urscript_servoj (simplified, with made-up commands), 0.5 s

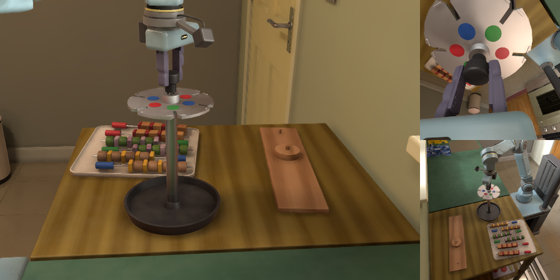R joints 18 19 55 76 -53 114 -146, 484 155 277, -1 0 -100, -61 -79 1, 31. Torso joints 510. Base. Camera 473 -604 510, 11 90 -42, 99 -11 2
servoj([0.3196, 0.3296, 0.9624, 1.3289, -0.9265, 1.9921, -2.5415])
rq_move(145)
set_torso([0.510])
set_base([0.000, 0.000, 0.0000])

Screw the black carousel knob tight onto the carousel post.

servoj([0.1917, 0.2872, 0.7879, 1.3375, -0.8382, 1.9561, -1.6189])
rq_move(255)
set_base([0.000, 0.000, -0.0001])
